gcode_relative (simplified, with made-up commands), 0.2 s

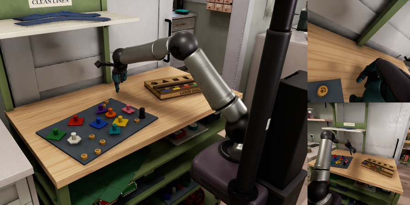R 729 81 78, 4 -3 -100, 88 -47 5, 17, tips 15 24 124, 15 69 126, 6 43 74, -10 41 66, -21 39 59. Base. Camera -322 758 625, 67 -59 -45, -66 -75 2

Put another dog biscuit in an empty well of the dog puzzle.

G91 G1 X3.8 Y30.2 Z-10.0 A0.3 B0.3 C1.4 S17.5
